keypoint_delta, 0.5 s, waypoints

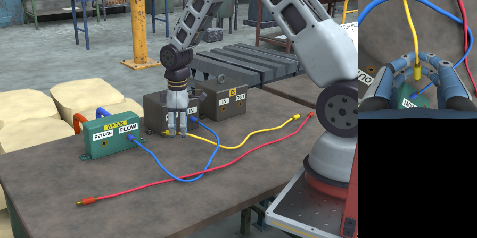R -7 564 1178, 1 100 0, -8 0 -100, 4, tips 19 -10 148, 18 10 148, -18 13 146, -18 -14 146. Camera 1490, 0 40 91, 100 1 0

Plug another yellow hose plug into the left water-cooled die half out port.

R534504546512499488493499504t500532480i500458470m500461474r500539475
